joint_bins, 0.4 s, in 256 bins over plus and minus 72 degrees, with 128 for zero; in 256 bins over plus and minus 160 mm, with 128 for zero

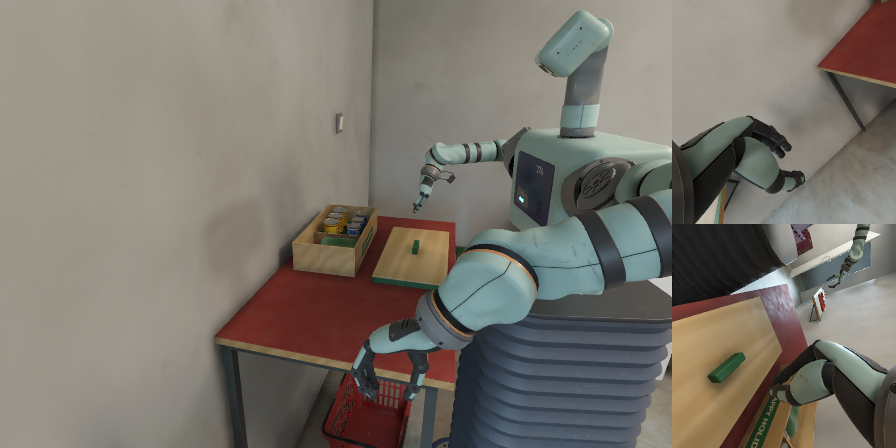R joints -46 72 38 126 128 -65 -68, 274 -409 162, 39 -8 -92, 20 98 0, 0, tips 12 32 105, 14 45 106, 6 37 63. L joints 39 115 -56 112 117 -33 6, 405 469 210, 0 0 -100, -98 20 0, 30, tips 13 -18 105, 18 -60 105, 3 -60 105. Torso joints 317. Base. Camera 441 850 564, 8 -94 -34, -100 -8 0

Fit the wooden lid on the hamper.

132 124 113 132 113 137 127 114 128 110 128 128 146 128 128 128 128 128 128 128 128 128 128 128 95 128 128 128 128 128 128 128 128 128 128 128 128 128
